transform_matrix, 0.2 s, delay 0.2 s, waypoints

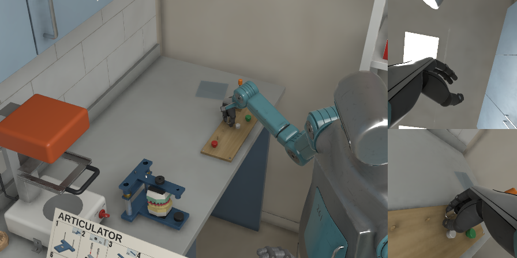R 171 -763 928, 0 0 -100, 10 -100 0, 18, tips 15 30 124, 24 63 126, 7 63 125. L 384 216 1344, 85 -7 52, 53 9 -84, 36, tips 15 -21 124, 24 -72 126, 6 -72 125. Base. Camera 638 849 2207, -16 -77 -62, -98 20 0
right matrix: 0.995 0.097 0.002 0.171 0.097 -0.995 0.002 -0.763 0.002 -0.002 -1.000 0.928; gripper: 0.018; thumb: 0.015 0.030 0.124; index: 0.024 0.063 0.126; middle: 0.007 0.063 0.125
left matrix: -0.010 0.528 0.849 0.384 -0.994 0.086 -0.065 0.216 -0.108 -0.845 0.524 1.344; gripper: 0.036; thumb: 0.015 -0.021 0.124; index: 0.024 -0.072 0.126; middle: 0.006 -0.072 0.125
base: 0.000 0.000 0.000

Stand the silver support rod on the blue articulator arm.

right matrix: 0.995 0.103 -0.001 0.171 0.103 -0.995 -0.003 -0.763 -0.001 0.003 -1.000 0.928; gripper: 0.000; thumb: 0.016 0.045 0.120; index: 0.022 0.056 0.123; middle: 0.006 0.058 0.123
